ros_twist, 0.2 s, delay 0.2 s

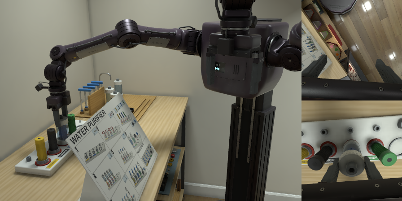R 599 -481 913, 0 0 -100, -81 -58 0, 52. L 461 222 1178, 0 0 -100, 0 100 0, 110. Base. Camera 1058 583 1363, -64 -70 -32, -74 68 -2

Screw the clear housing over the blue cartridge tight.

right_twist: {linear: {x: -0.002, y: -0.001, z: -0.001}, angular: {x: -0.04, y: -0.02, z: -2.10}}
right_gripper: {position: 0.042}
left_twist: {linear: {x: 0.000, y: 0.000, z: 0.000}, angular: {x: 0.00, y: 0.00, z: 0.00}}
left_gripper: {position: 0.110}
cmd_vel: {linear: {x: 0.000, y: 0.000}, angular: {z: 0.00}}
